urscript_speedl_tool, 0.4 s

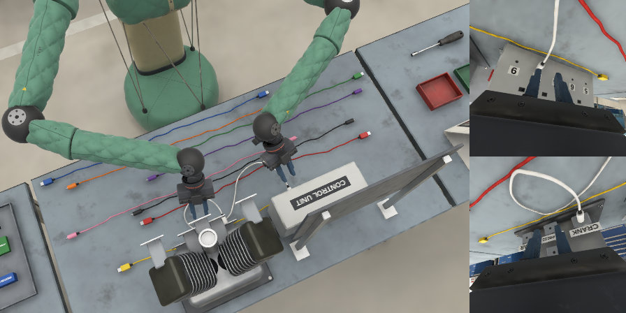R -102 1430 332, 11 82 -56, 98 0 19, 27. L 186 1433 465, 38 78 -50, 79 0 61, 27. Base. Camera 2401, 1 94 35, 100 -1 0

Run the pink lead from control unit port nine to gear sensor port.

speedl(in_tool([0.009, -0.246, -0.011, 0.42, -0.02, 0.60]), a=5) # right
rq_move(191) # right
speedl(in_tool([0.037, 0.053, -0.049, -0.47, 0.04, -0.57]), a=5) # left
rq_move(193) # left
set_base([0.000, 0.000, 0.000])
